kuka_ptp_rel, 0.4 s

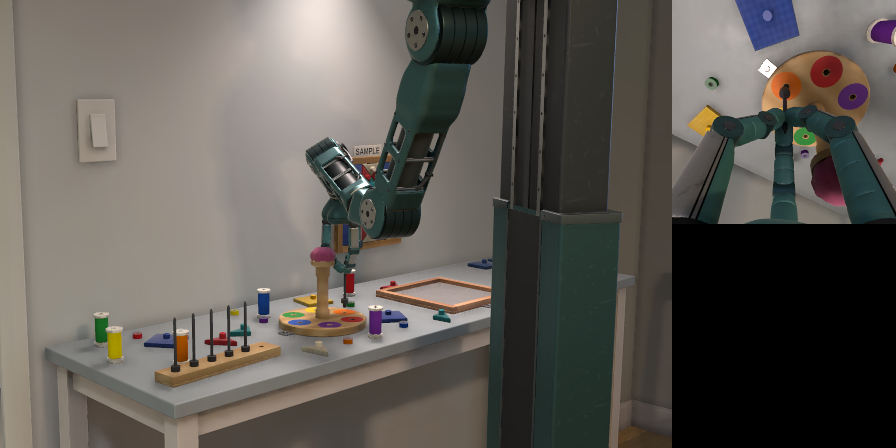R joints 79 22 93 -35 -94 -125, 103 -450 116, 0 -1 -100, 80 60 0, 0, tips 0 -7 152, 8 5 152, -7 4 152. Torso joints 696. Base. Camera 650 1326 481, -28 -95 -15, -96 28 1

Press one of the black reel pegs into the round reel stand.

PTP_REL {A1 -0.07, A2 -0.77, A3 -2.06, A4 0.04, A5 2.26, A6 1.68}
GRIP(0.1)
